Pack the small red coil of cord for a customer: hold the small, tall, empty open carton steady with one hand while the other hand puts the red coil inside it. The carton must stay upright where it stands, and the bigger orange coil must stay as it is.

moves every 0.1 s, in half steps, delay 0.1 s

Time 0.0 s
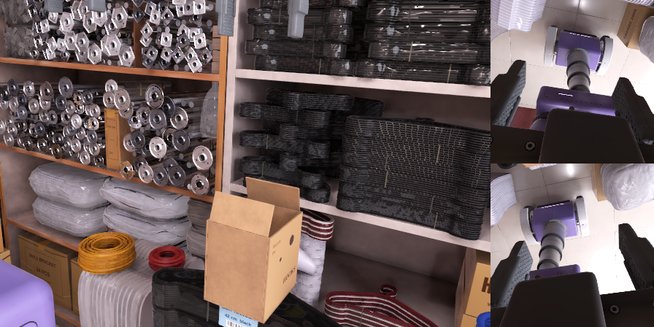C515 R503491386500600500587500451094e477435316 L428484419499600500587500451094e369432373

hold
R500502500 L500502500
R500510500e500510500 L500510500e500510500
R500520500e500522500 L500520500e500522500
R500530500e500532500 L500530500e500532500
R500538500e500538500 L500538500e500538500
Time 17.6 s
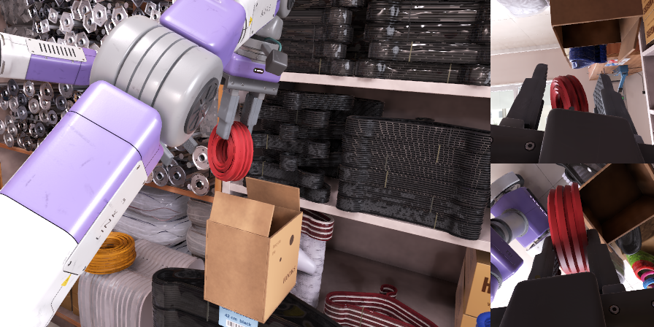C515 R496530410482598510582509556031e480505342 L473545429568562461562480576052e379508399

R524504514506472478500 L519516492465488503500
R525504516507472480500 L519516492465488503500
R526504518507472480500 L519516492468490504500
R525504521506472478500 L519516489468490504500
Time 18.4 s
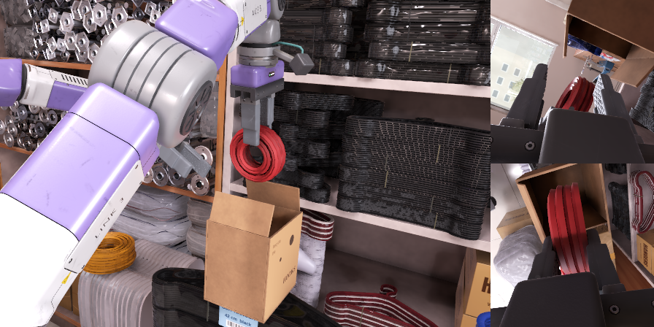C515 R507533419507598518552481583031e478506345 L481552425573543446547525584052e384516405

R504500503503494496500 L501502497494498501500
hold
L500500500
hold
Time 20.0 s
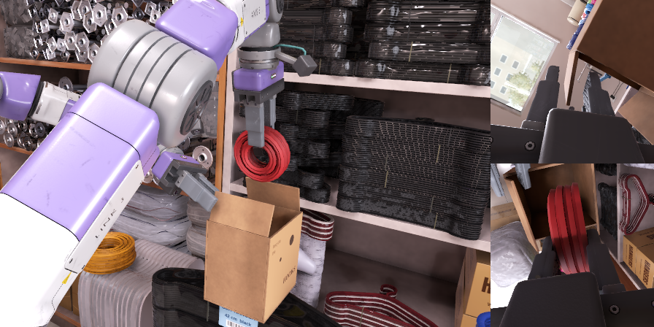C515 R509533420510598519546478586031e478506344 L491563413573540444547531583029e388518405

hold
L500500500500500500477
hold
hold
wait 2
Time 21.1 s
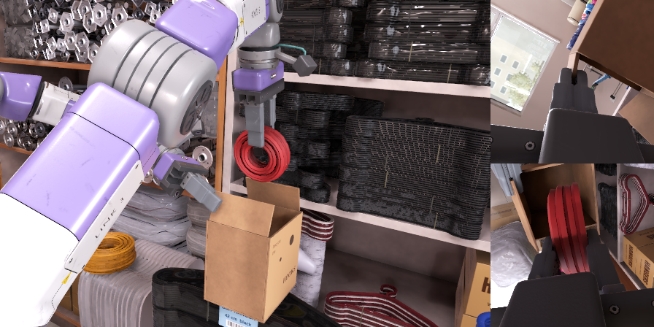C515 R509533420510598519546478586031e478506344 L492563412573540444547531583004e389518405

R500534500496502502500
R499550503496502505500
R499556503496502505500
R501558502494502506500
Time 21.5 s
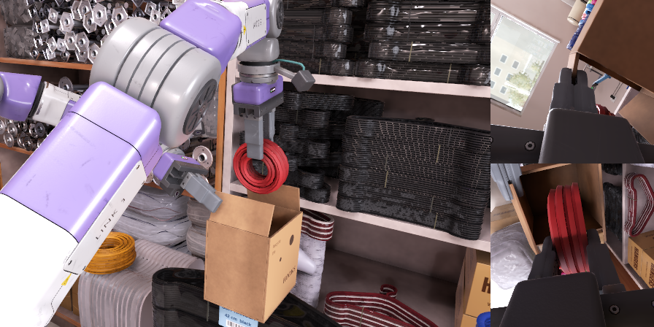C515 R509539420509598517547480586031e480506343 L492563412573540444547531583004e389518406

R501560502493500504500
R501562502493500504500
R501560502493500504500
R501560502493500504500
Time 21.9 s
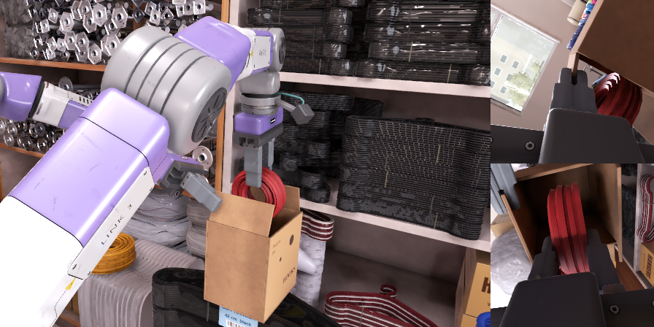C515 R509554421505599512549487586031e482508343 L492563412573540444547531583004e389518405

R501560502491500505500
R501558502491500505500
R501560502491500505500
R501560502491500505500
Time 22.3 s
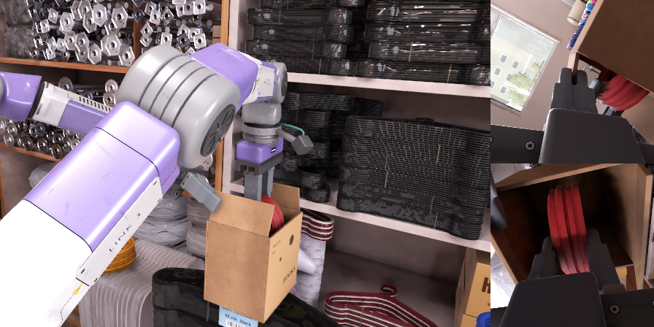C515 R509567421502600506549494587031e484512347 L492563412573540444547531583004e389518405

R500560500493500504500
R500558500
R500554500
R500548500
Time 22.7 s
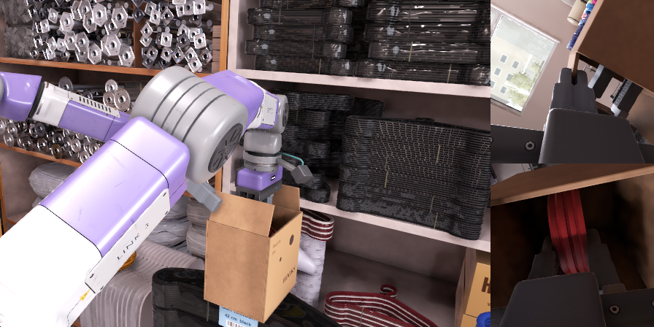C515 R509581421499600501549500587031e486516350 L492563412573540444547531583004e389518405

R499540498
R499530498501500502500
R500518500
R500508500
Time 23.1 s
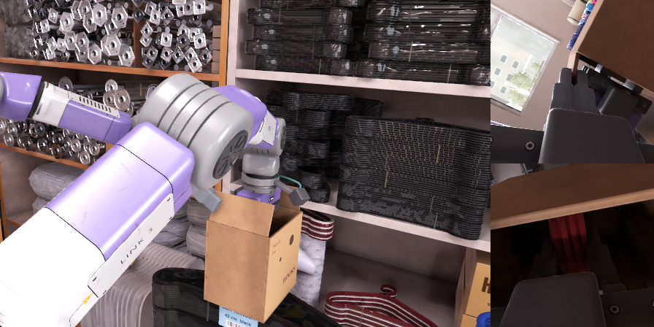C515 R509590421499600501549500587031e488518350 L492563412573540444547531583004e389518405

R501506502
hold
hold
R500508500500500500500
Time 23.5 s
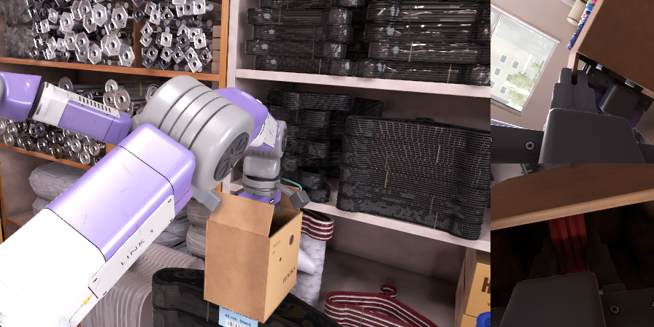C515 R509590421498600501549500587031e488518350 L492563412573540444547531583004e389518406

R500508500500500500512
hold
hold
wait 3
R500496500
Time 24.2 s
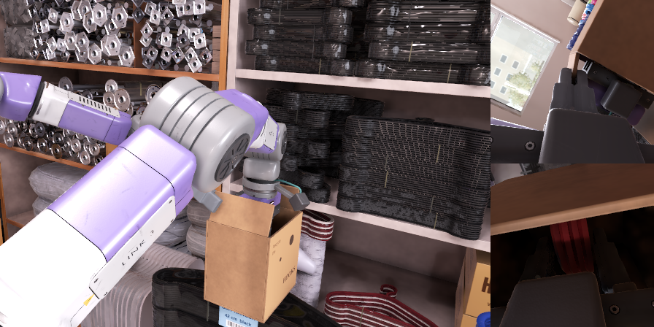C515 R509592421498600501549500587043e488519350 L492563412573540444547531583004e389518405

R500488500
R501476502
R501456502
R498438501
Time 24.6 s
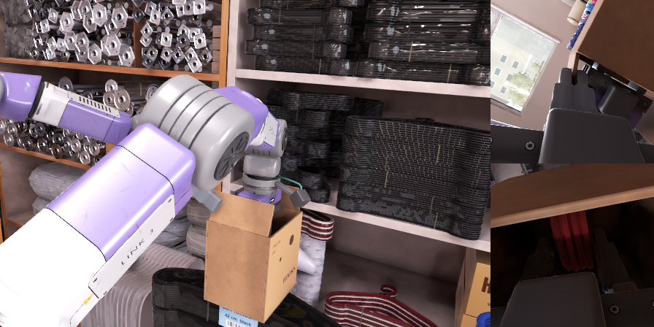C515 R509589421498600501549500587043e488518350 L492563412573540444547531583004e389518405

R497424499
R500420500502500499500
R500418500511500494500
R500416500519500489500
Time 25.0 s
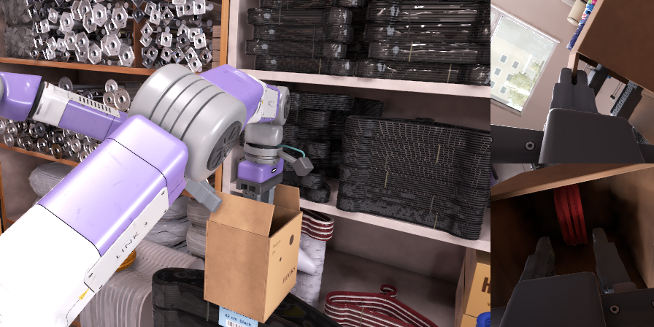C515 R509573421499600502549499587043e485515349 L492563412573540444547531583004e389518405

R498412492523500488500
R492412486525500487500
R487416475526500486500
R481420465526500486500 L500500500500500500529
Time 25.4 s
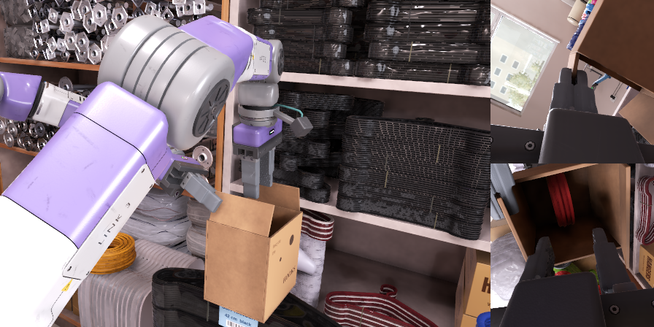C515 R508554420508598518548480585043e482504338 L492563412573540444547531583004e389518406

R473432451526500486500
R469448444525500487500
R476468452518500490500
R484484470511500496500 L500500500
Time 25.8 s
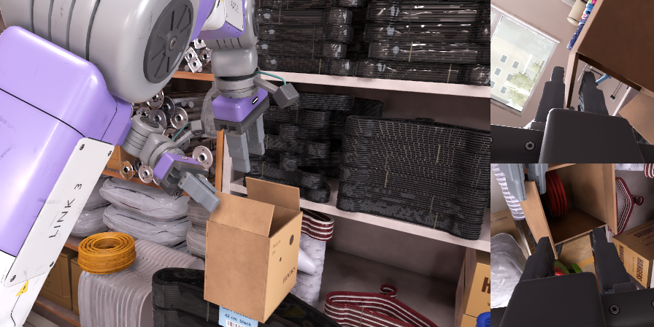C515 R504541411517592535545461580043e476492315 L492563413573540444547531583019e389518406

R493496488505500497500
R498500496 L498500501
L491496505
R500500500 L482490512
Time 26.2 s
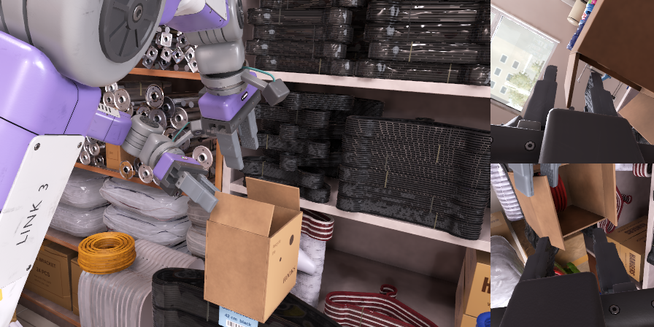C515 R501537406521588542544453577043e474490307 L491563412573540444547531583033e389518405

L461482521
L444476526
L433476519
L432480510
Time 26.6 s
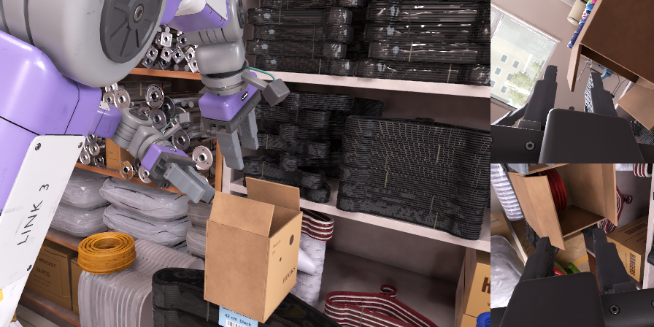C515 R501537406521588542544453577043e474490307 L484560416573540444547531583033e383516405

L450488500
L469494497
L486498496
hold
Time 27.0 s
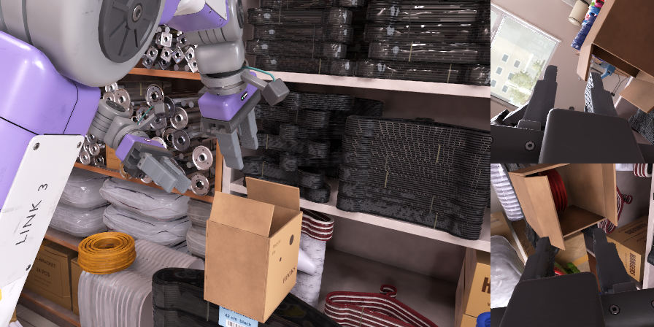C515 R501537405521588542544453577043e474490307 L472557417573540444546531583033e375511403

L500500500
hold
hold
hold
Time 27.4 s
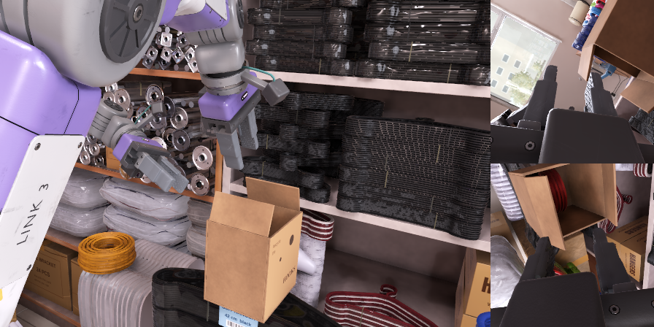C515 R501537406521588542544453577043e474490307 L472556417573540444547531583033e375511403

hold
hold
hold
hold
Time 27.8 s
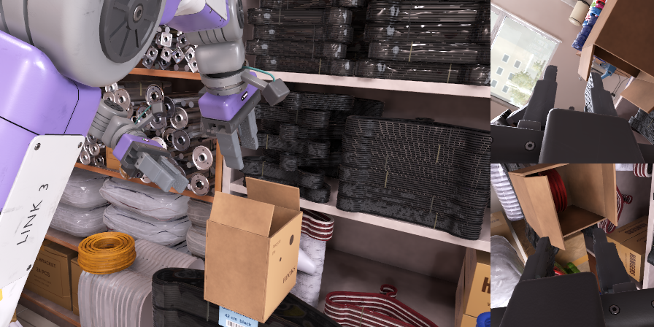C515 R501537406521588542544453577043e474490307 L472556417573540444547531583033e375511403

done
